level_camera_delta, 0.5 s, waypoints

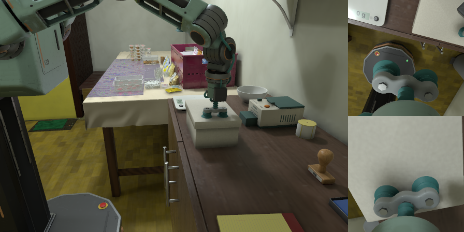R 116 279 660, -1 100 0, 99 1 11, 0. L 22 50 824, 0 100 0, 10 0 -100, 40. Camera 368, -1 39 92, 100 2 0

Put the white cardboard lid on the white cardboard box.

R500513500 L500500500
